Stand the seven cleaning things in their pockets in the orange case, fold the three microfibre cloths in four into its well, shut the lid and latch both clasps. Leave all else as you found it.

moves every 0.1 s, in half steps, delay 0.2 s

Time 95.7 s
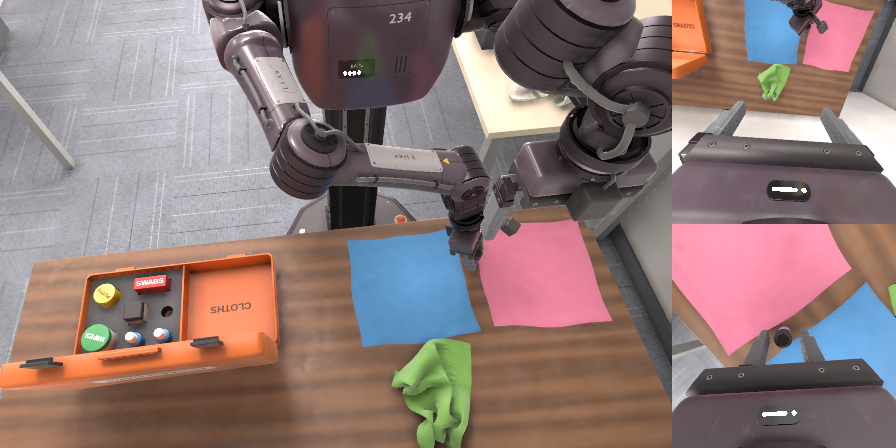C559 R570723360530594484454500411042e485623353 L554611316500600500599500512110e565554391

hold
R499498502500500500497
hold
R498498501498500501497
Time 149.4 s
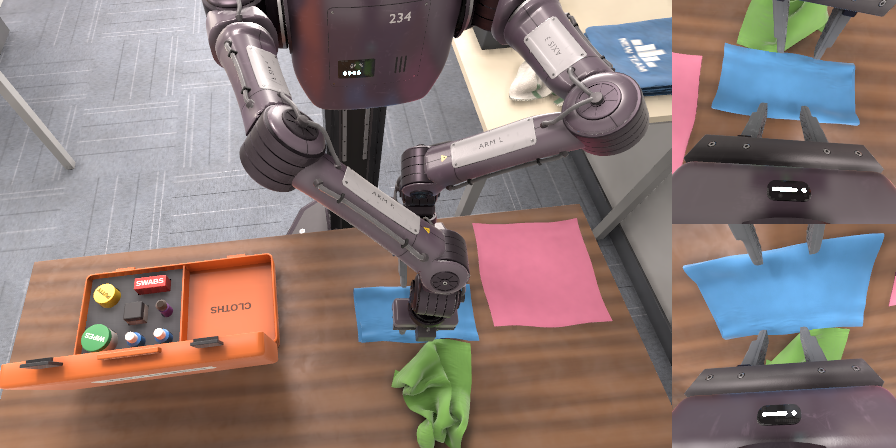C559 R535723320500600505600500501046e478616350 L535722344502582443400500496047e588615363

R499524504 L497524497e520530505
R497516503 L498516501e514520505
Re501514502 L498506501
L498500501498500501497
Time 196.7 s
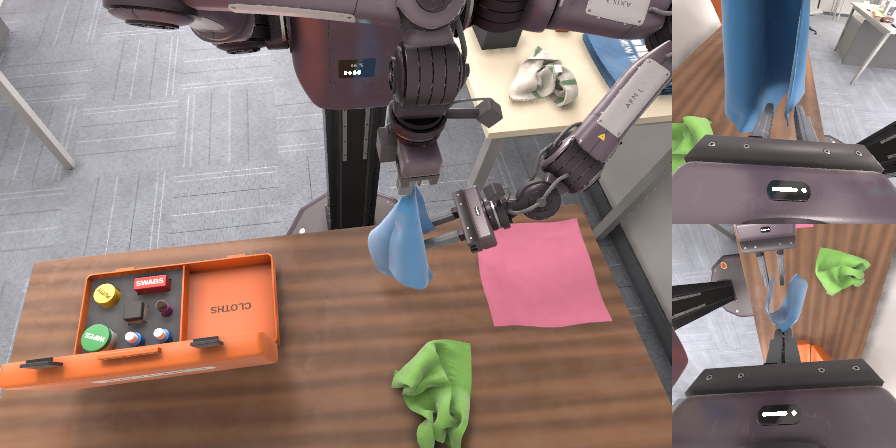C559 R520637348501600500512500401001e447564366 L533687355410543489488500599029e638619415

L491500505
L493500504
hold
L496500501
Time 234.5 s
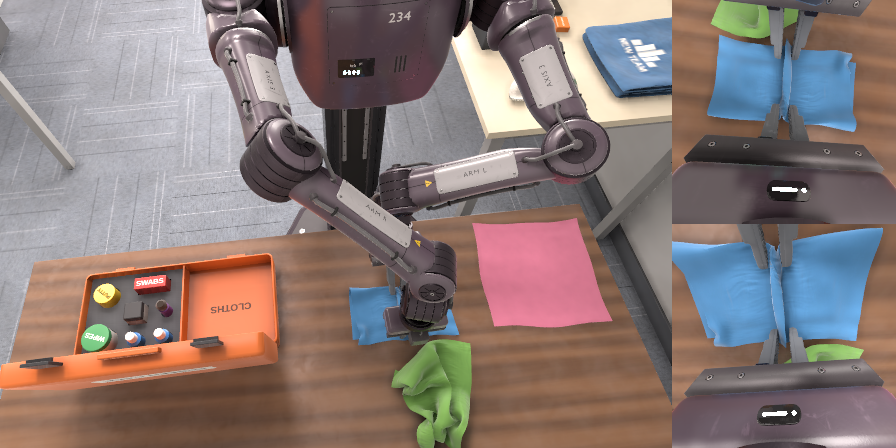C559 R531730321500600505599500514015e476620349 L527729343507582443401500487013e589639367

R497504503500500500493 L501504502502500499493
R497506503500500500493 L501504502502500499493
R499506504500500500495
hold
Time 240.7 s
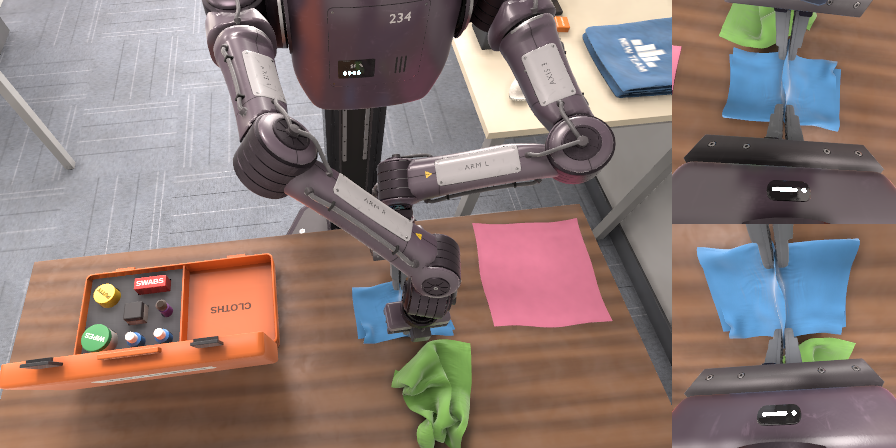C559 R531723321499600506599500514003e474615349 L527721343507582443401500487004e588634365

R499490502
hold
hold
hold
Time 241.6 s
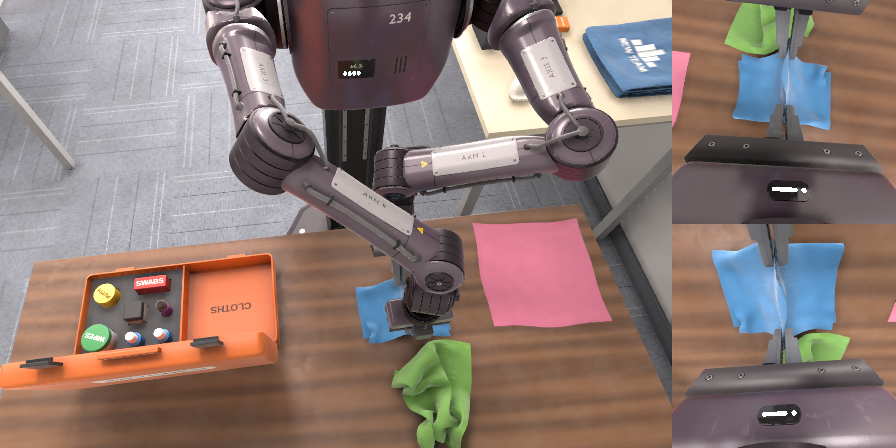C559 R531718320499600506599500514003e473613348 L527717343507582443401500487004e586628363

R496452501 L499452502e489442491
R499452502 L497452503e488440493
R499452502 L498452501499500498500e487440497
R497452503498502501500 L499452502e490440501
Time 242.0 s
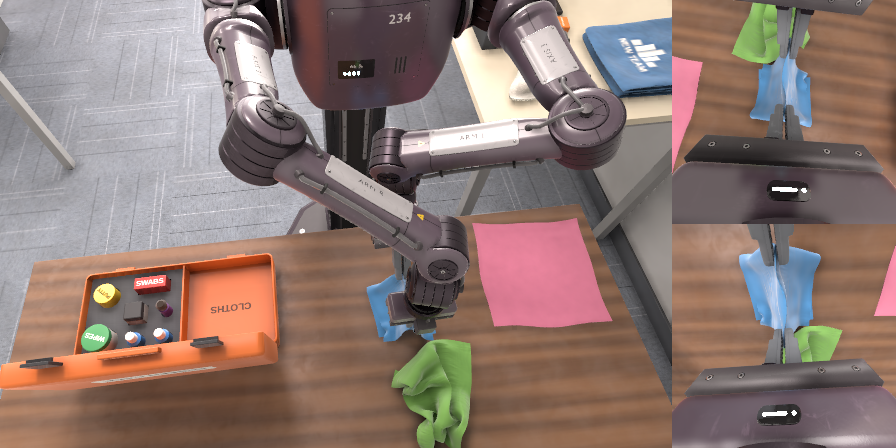C559 R530709321499600506599500514003e471607348 L527707343508582443401500486004e582616361

R495456505498504501500 L499456504500504500500e504446505
R491460507500510500500 L499460504500510500500e521466509
R486466508500518500500 L500466506500518500500e539482512
R478472512500526500500 L498472509500526500500e554490516
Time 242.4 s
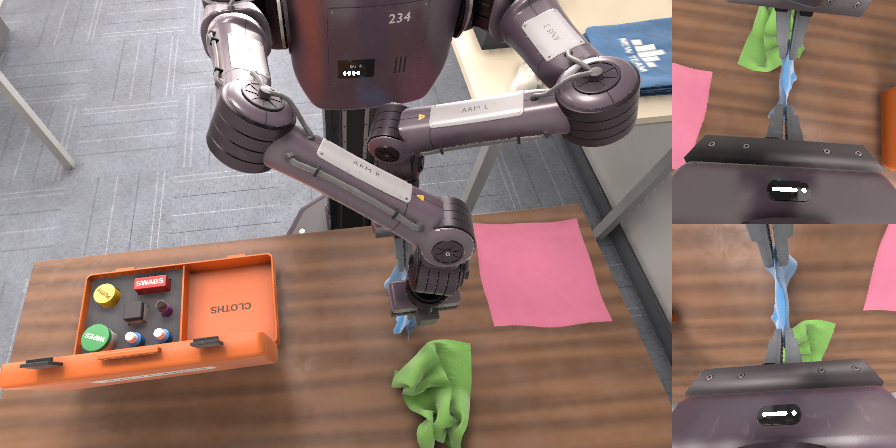C559 R529699321499600505600500510003e468601349 L527697344506582443401500490004e582604362

R475476515500532500500 L499474511500532500500e562488522
R474476518500532500500 L499476513500532500500
R474476518500532500500 L499476513500532500500
R473476516500532500500e468484503 L499476513500532500500
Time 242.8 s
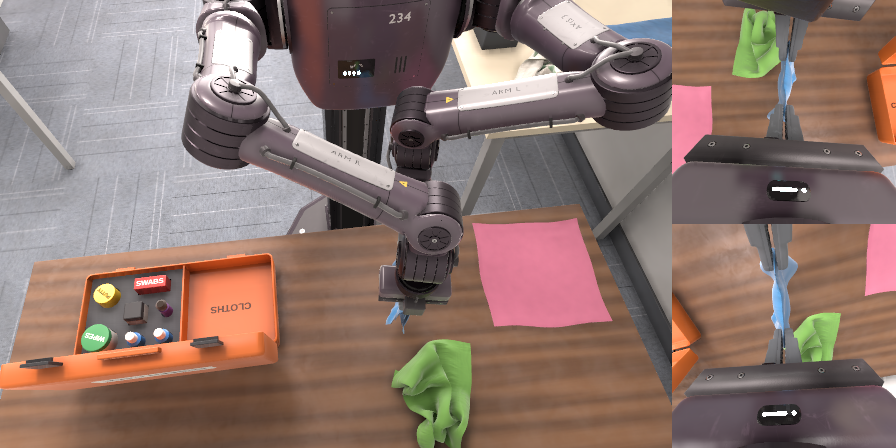C559 R524693324501600505599500487003e459598348 L527692345494582443401500512004e594601367

R473478516500532500500e472476506 L499478513500532500500
R473480516500532500500e470486504 L497480511500532500500
R474484518502532499500e468496503 L491486507500532500500
R474490518502532499500 L488490501500534500500
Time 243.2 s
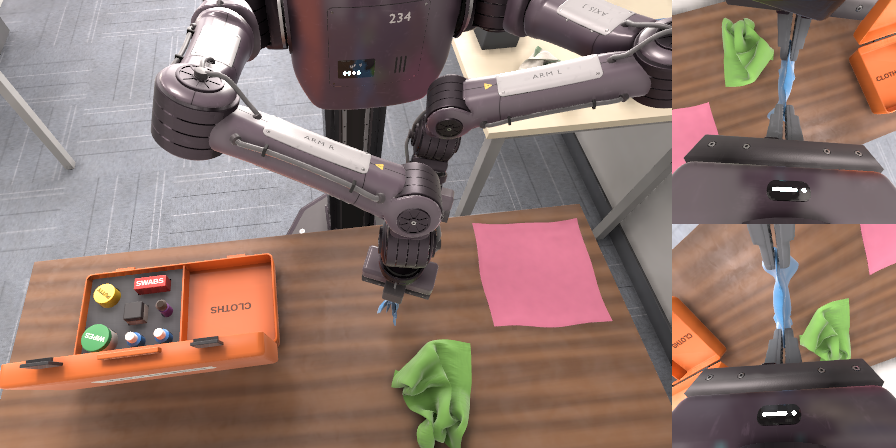C559 R519688327502600504593500463003e451595349 L527687348480582447407500536004e609600375

R472494518500532500500 L487494499500534500500
R472496518500532500500e470496504 L485496498500532500500
R472496520500532500500e473486507 L485496498500532500500
R470496521500532500500e473492507 L485496500500532500500
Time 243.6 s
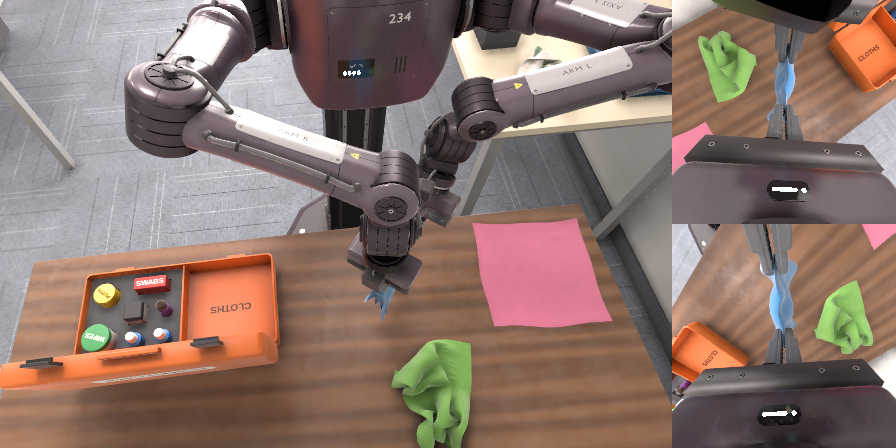C559 R513687330503600504581500441003e443594350 L524685347467582453419500558003e617602382

R472498520500532500500e471502506 L485496500500532500500
R472496518500532500500 L485496500500534500500
R472496518500532500500 L487496499500534500500
R472496518502532499500 L487496499500532500500
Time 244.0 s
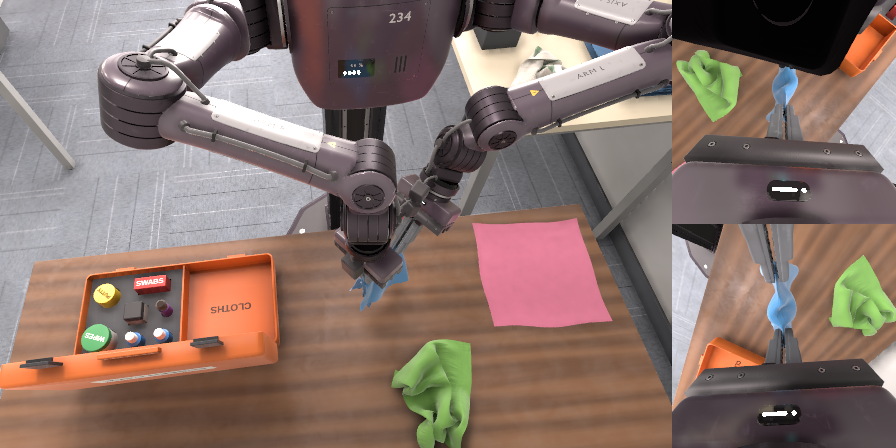C559 R507686334504600503564500423003e436593351 L521685347456582463436500577003e621603385

R472498520502532499500 L487496499500532500500
R472498520500532500500 L487498499500532500500
R472496518500532500500e477490513 L487498499500532500500
R472496518500532500500e481478515 L488496501501532502500
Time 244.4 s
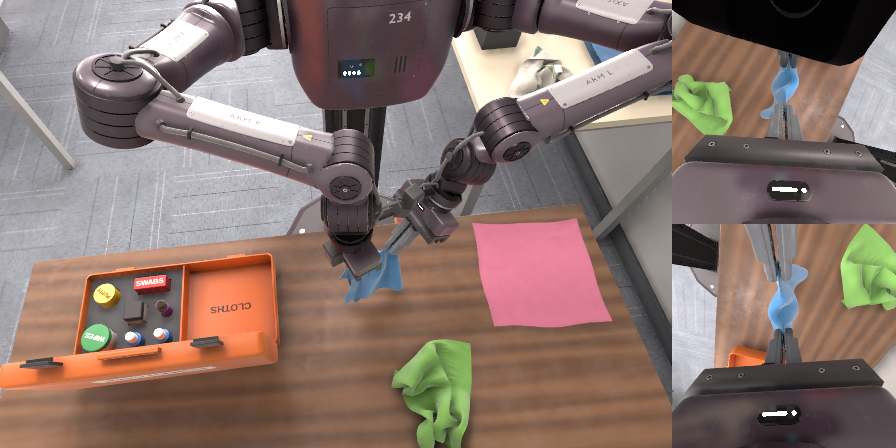C559 R501686338505600502543500410003e428595353 L519684346449582475457500590003e622603386

R472496520500532500500 L488494501501532502500
R474496520500530500500 L490496501500530500500
R479496514500524500500 L492498500499522498500
R486498510500516500500 L494498502500516500500
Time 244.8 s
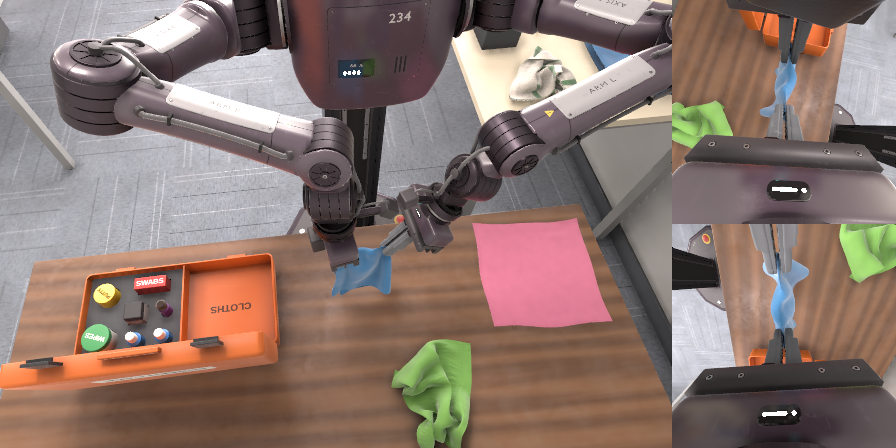C559 R495685342505600501519500402003e422593357 L516684346444582489480500598003e620602384

R493498506501508502500 Le490492494
L501498502500502500500
R501498502 L501498502
hold
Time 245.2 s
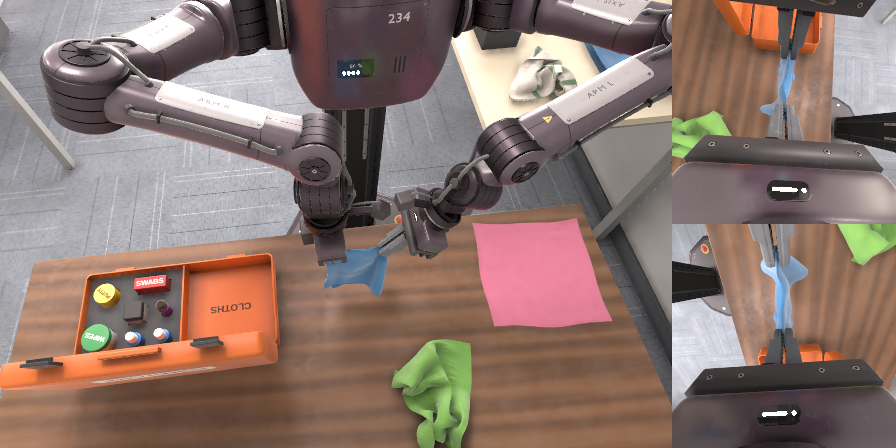C559 R493685343505600501512500401003e421593357 L516683345443582493488500599003e618601383

hold
hold
hold
hold
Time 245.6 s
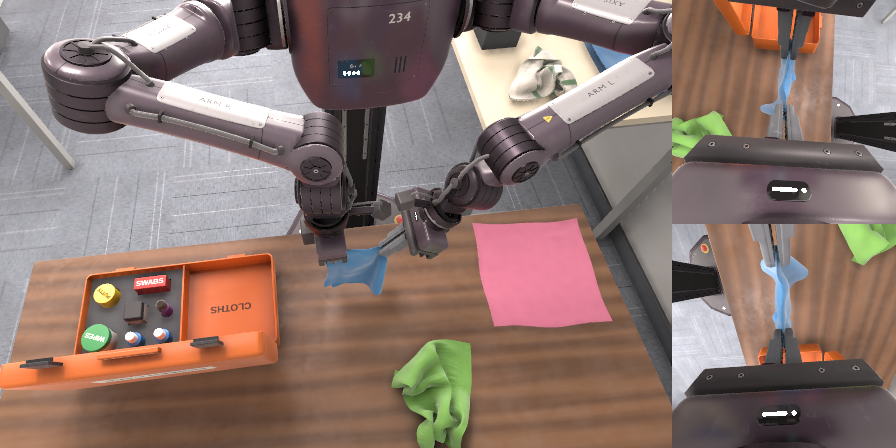C559 R493685343505600501512500401003e421593357 L516683345443582493488500599003e618601383

hold
hold
hold
B500498500
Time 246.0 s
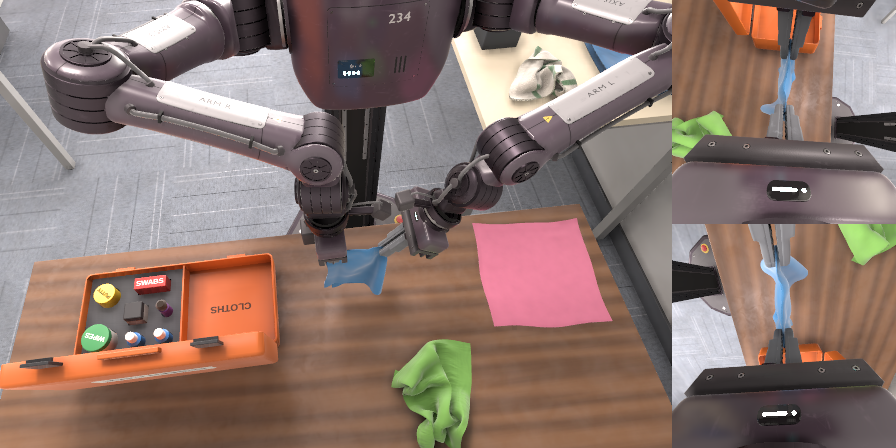C559 R493685343505600501512500401003e421593357 L516683345443582493488500599003e618601383

B500491500
B500480500
B500468499
B500458498
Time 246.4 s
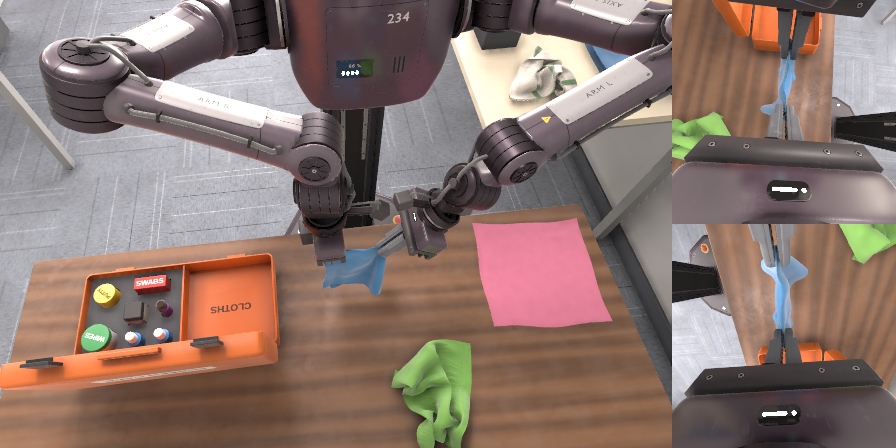C559 R490685342504600501512500401003e417593357 L513683345443582493488500599003e614601382

B500451498
B500446499
B499443499
B499443499
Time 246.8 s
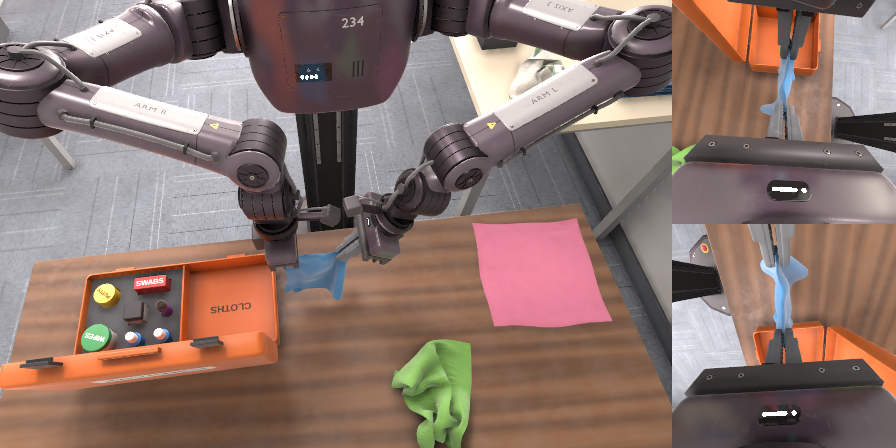C559 R467685340505600501512500401003e395593355 L489683342443582493488500599003e593601379

B500445499
B500450499
B500457499
B500465499
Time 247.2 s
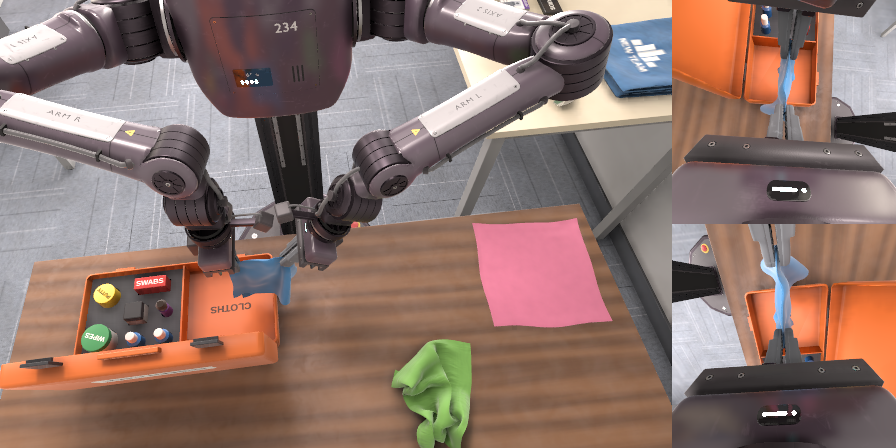C559 R442685337505600501511500401003e370593352 L465683340443582493488500599003e568601376

B500476499
B500488500
hold
hold
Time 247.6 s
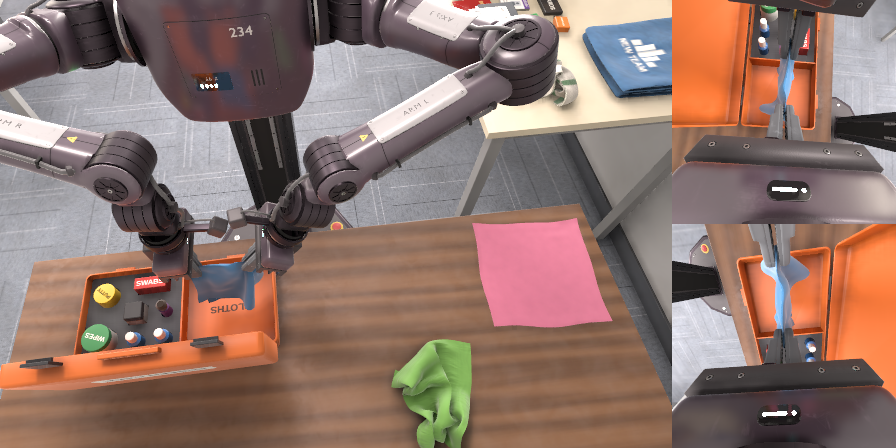C559 R430685336505600501511500401003e359593351 L453683338443582494489500599003e557601375

hold
hold
hold
hold
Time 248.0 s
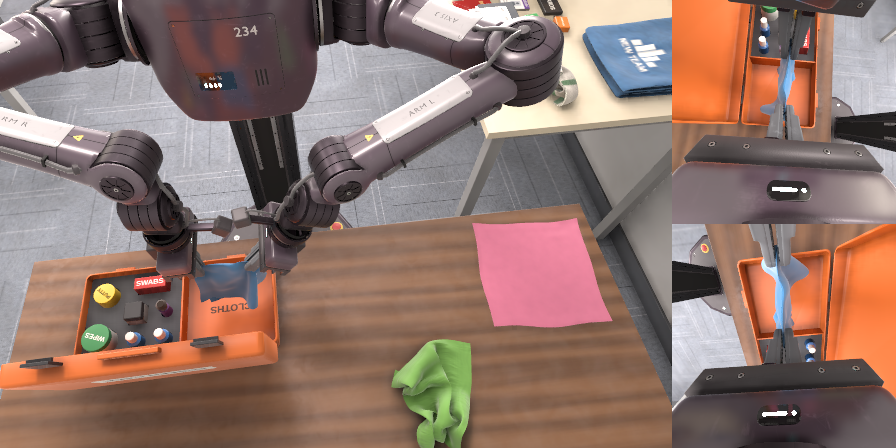C559 R432685336505600501511500401003e359593351 L455683338443582494489500599003e557601375

hold
hold
hold
hold
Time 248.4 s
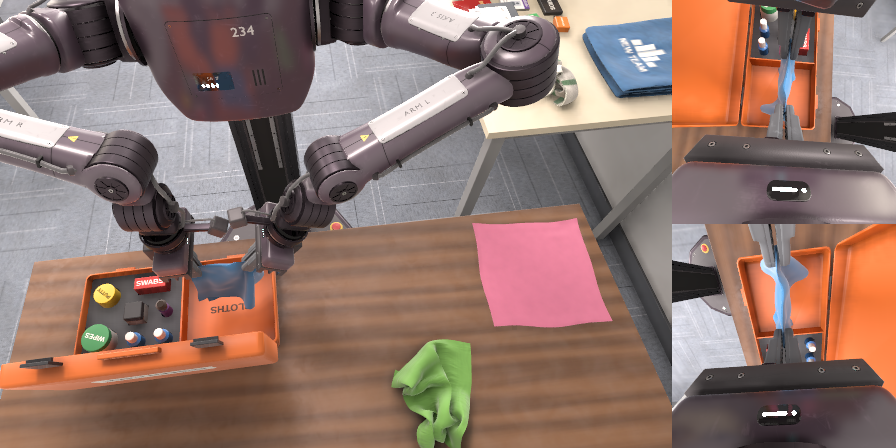C559 R431685336505600501511500401003e359593351 L454683338443582494489500599003e557601375

hold
hold
hold
hold
hold
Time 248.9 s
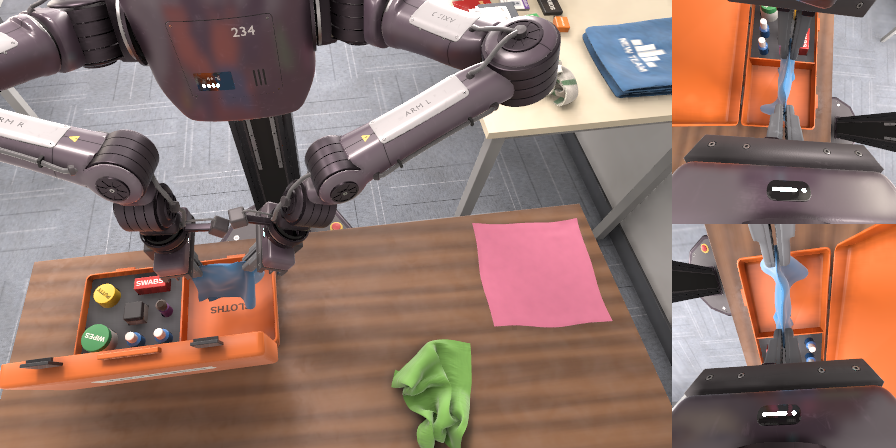C559 R431685336505600501511500401003e359593351 L454683338443582494489500599003e557601375

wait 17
R493504489491500498500 L493506489491500498500
R487512475481500497500 L487512475481500497500
R482518465474500497500 L483516467474500497500
R481518460470500496500 L481518462470500498500
R480518458468500496500 L483520459468498496500
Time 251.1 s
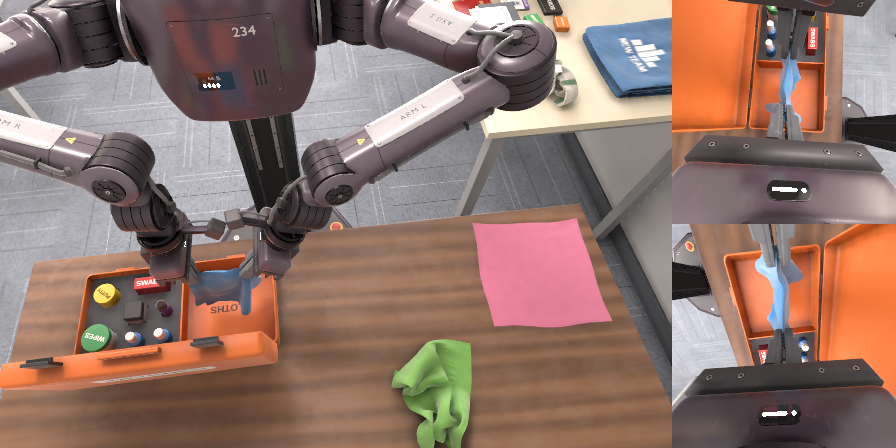C559 R429687331507599489511488401003e356595352 L451686333444582484489512599003e554602372

R483520459470500496500 L483520461470498496500
R488524464474500497500 L489526466475500499500
R494532471479500498500 L496534470479500500500
R501538475481500499500e508522490 L503538472483500498500
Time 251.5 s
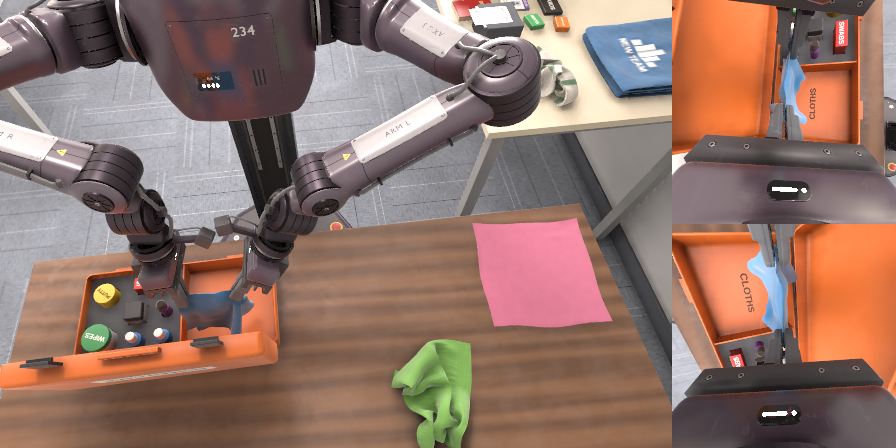C559 R425693321509594467511466406003e351599354 L448691324446577466489534593003e551606368

R504538478483500498500e509518489 L504538478485500498500
R503532495 L503532497489500499500
R498524517 L498524517
R496518532 L496520530
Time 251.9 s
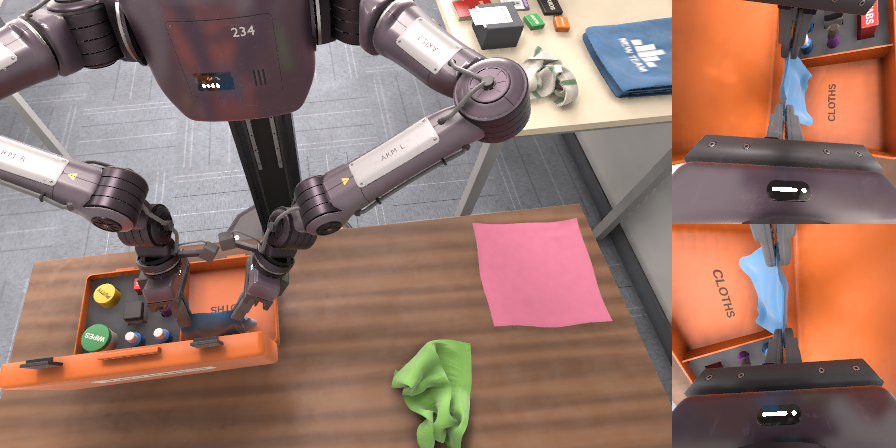C559 R425701317510590457510456411003e352603353 L448700320447574458490544589003e549611367

R496518538 L496516536502500501500
R496518538502500501500 L497518540504500501500
R496520538506500500500 L498522538504500501500e497510497
R497526536506500500500 L497526536506500500500
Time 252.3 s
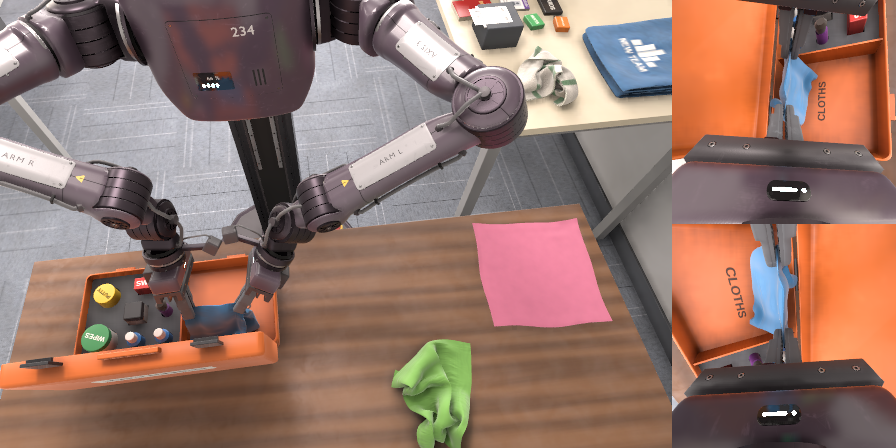C559 R424706324510590458510457410003e352606352 L447704327447574458489543590003e549615367

R497530534506500500500 L495530535506500500500
R497532534507500502500e509514493 L495532535506500500500
R497532534507500502500e509516493 L497532534507500502500
R497532534506500500500e499524498 L499532534507500502500
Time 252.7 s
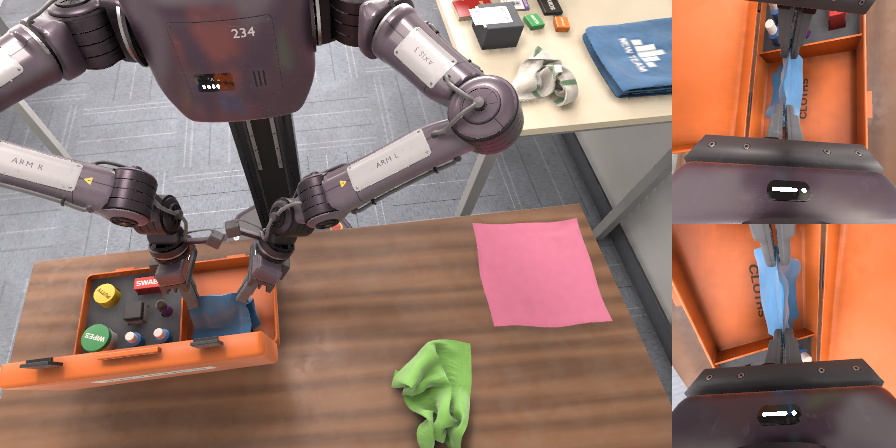C559 R423712332509592463511462408003e352609352 L446711334447576462489538592003e548618366

R497534534506500500500e493538504 L499534534508500500500
R497532534508500500500 L495532535508500500500
R496530532506500500500 L495532535506500500500e502536506
R496528530506500500500 L498528530504500501500e508542512
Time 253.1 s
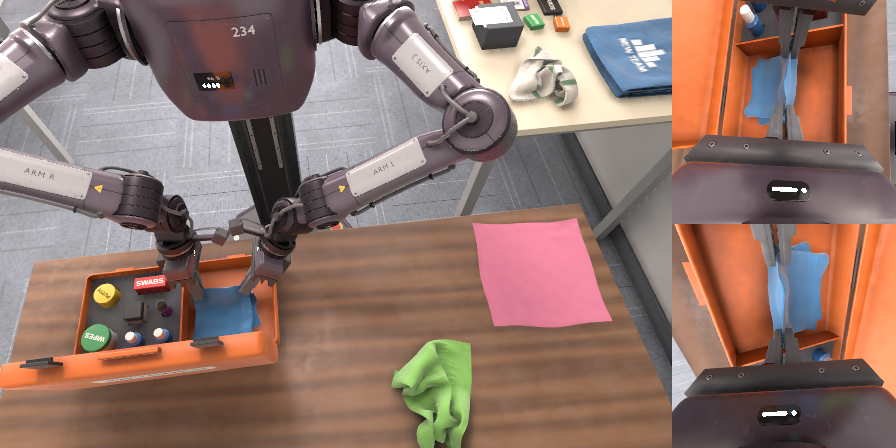C559 R422720339509594468511467406003e351616352 L445719342446578467489532594003e547623365

R499522525504500501500 L501522525504500501500e505530509
R500512515502500501500 L500512515
hold
hold
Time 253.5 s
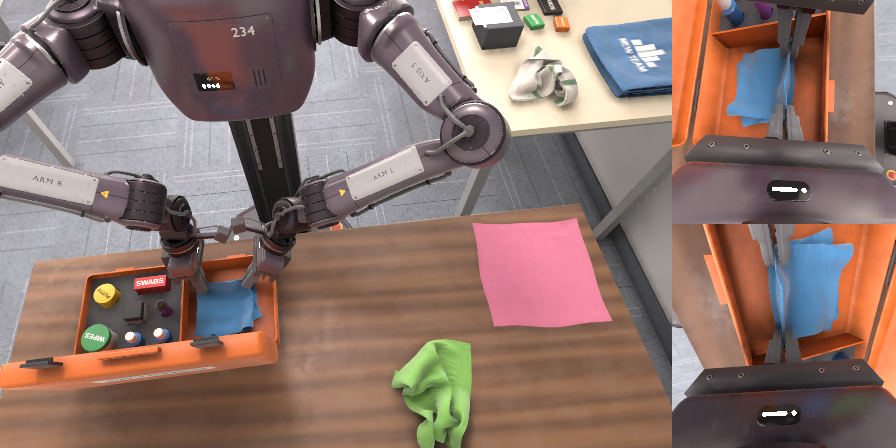C559 R422725344508595471511470405003e352619351 L445724346446578469489530595003e548629367

L501498502
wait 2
L502498501
hold
L502500501
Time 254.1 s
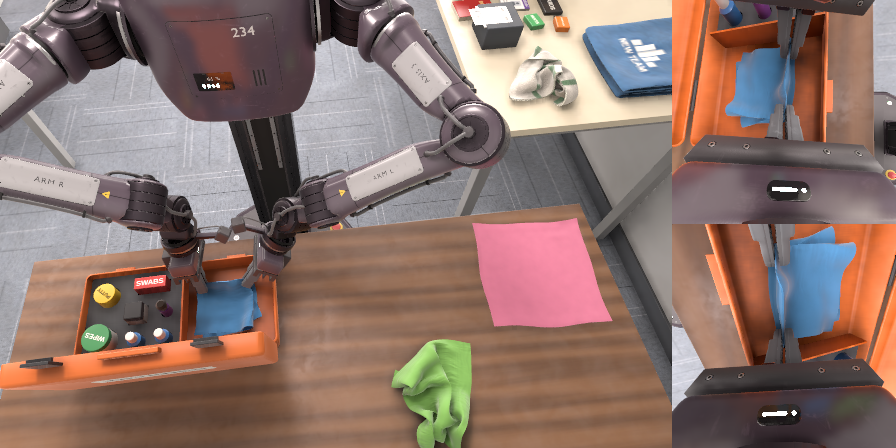C559 R422725344508595471511471405003e352619351 L445724346446578469489530595003e548629367

hold
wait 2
R500498506506500500500 L500498506506500500500
R499498511511500501500 L499498511511500501500
R499500513513500503500 L499500513513500503500
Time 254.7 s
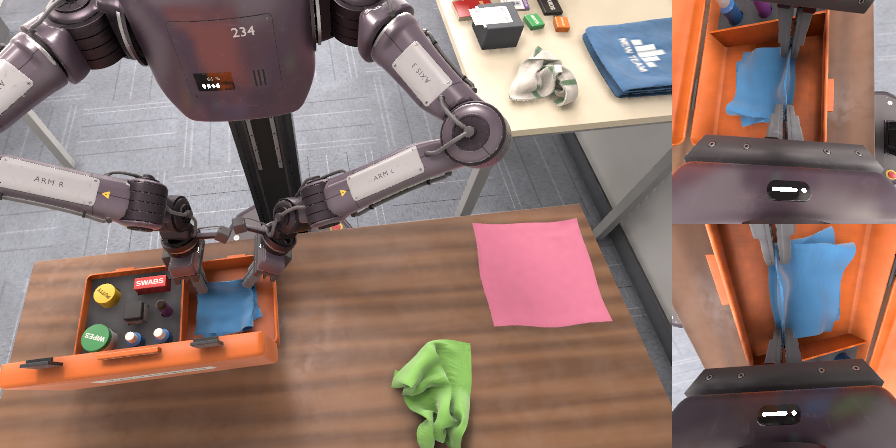C559 R422725344508596472511471405003e352619351 L445724347446579470489529595003e548629367

R502500514515500502500 L500500515515500502500
R502500514515500502500 L500498515515500502500
R499498513515500502500 L499498513515500502500
R499498513515500500500 L499498513515500500500
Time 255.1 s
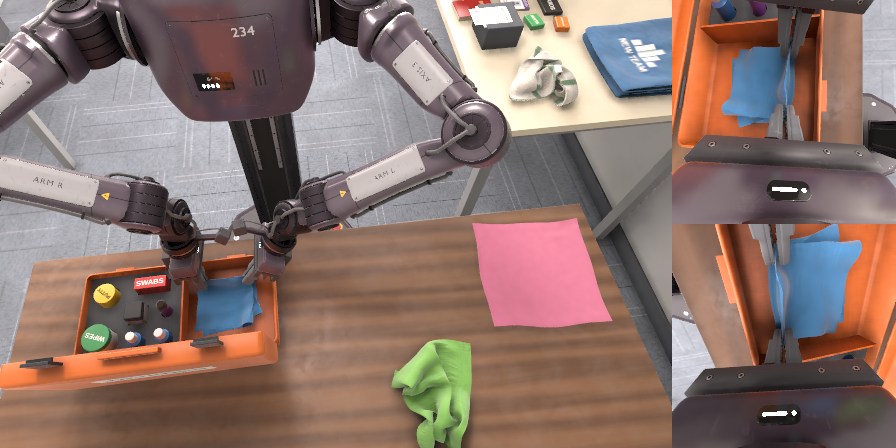C559 R422725346507598482511481402003e353618351 L445724349445580478488518598003e549628367

R499498513513500501500 L499498513511500501500
L500500508506500500500
hold
hold
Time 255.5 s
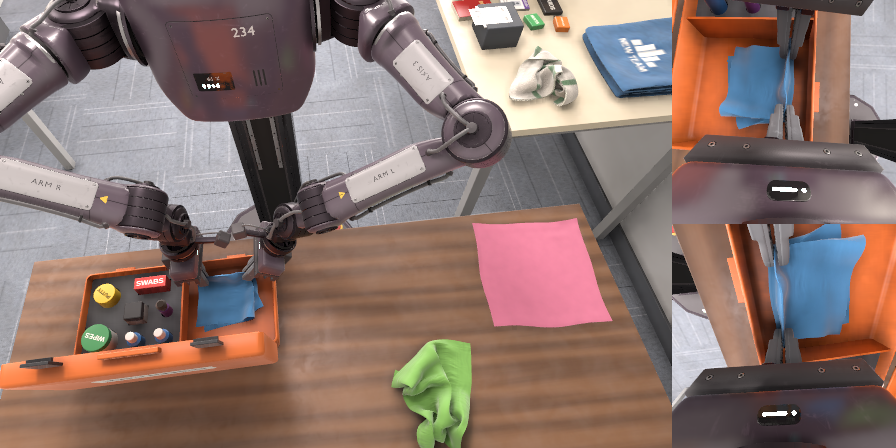C559 R421725348506599492512491401003e353618351 L445724351444582486488509599003e548628367

hold
hold
R501500502
R502500501
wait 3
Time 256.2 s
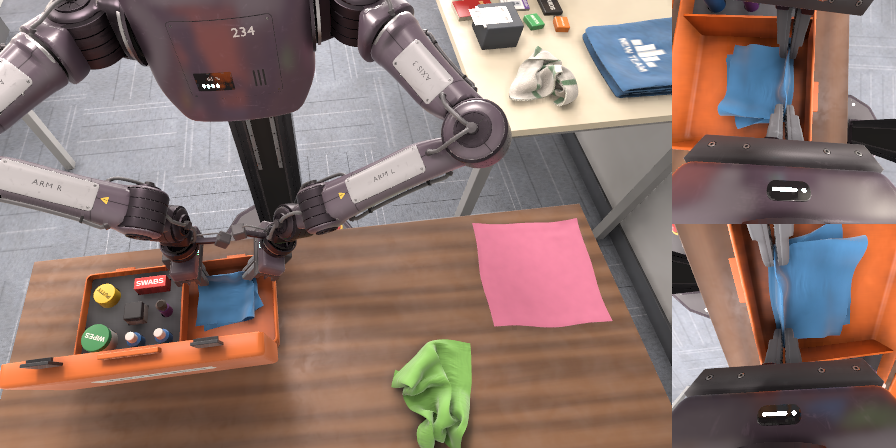C559 R422725348506599492512491401003e354618351 L445724351444582486488508599003e548628367

R502486491493500498500 L500484492492500500500
R502472479485500498500 L502470479483500498500
R503462472479500498500 L505462472477500498500
R504456470474500497500e493474504 L504458468475500499500
R506456467474500497500e496474501 L505456465475500499500
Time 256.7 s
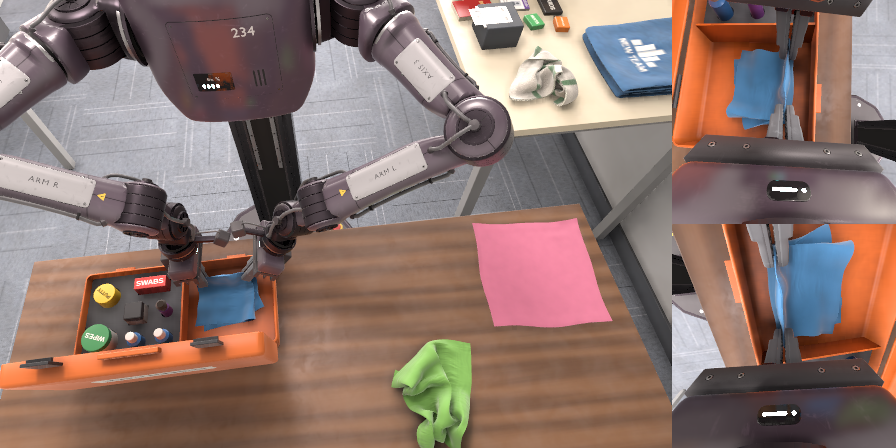C559 R422721345507599484512484402003e352616352 L445720348445581480488517598003e550625368

R506458463475500499500e499484502 L506458463474500497500
R507464457477500498500e496492501 L507466459478500496500
R508472452479500498500e497494503 L508472454481500497500
R510476452481500497500e501492498 L507474450481500499500
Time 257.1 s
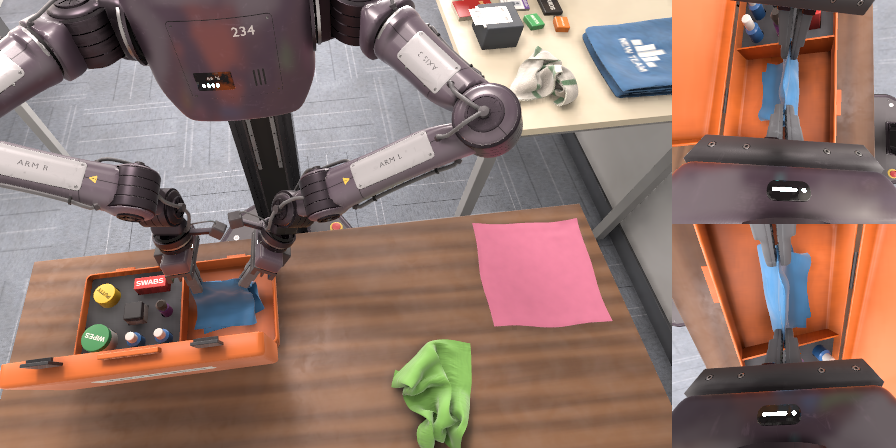C559 R423712337509594466511465407003e351612353 L446711340446576464489536593003e551621368

R508476452481500497500 L508476452481500499500
R507476459483500498500 L509478458483500498500
R507482467485500500500 L507482467485500500500
R505488482491500498500 L503488482492500500500
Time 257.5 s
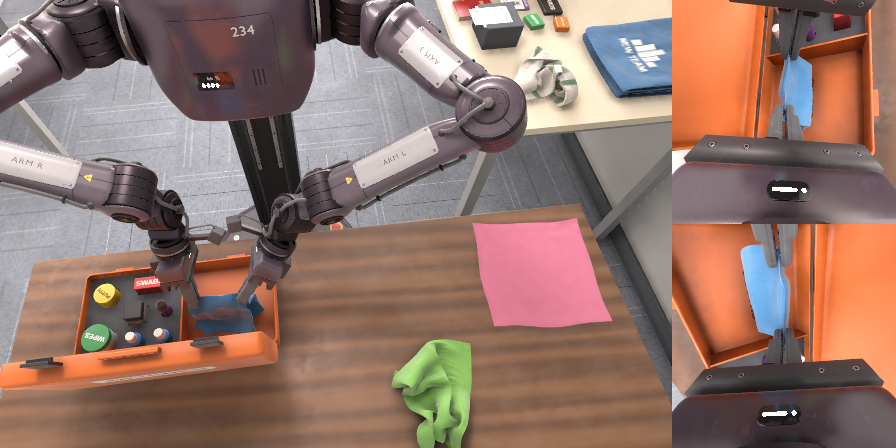C559 R425707326511587453510452413003e350610353 L448705329447571454490548587003e552619369

hold
hold
R499500502
hold
